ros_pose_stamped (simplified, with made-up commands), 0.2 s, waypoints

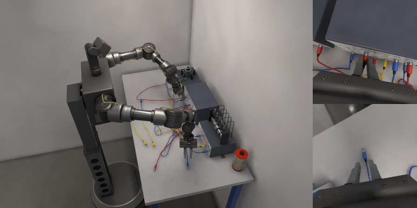R 519 -420 62, -14 -43 -89, -95 30 0, 26. L 671 99 117, 46 -2 -89, -5 -100 0, 13. Base. Camera 134 -1316 1413, 16 72 -67, 97 -25 -4
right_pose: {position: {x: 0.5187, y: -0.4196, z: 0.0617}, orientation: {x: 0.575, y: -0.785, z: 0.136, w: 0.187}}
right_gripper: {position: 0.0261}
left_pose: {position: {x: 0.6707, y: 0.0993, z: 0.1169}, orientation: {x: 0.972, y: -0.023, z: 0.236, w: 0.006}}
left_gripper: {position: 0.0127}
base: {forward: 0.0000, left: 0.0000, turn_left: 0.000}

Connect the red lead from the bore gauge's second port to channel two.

right_pose: {position: {x: 0.5166, y: -0.4232, z: 0.0585}, orientation: {x: 0.575, y: -0.785, z: 0.137, w: 0.187}}
left_pose: {position: {x: 0.6700, y: 0.0990, z: 0.1168}, orientation: {x: 0.971, y: -0.023, z: 0.237, w: 0.007}}
left_gripper: {position: 0.0257}
base: {forward: -0.0002, left: 0.0000, turn_left: 0.000}
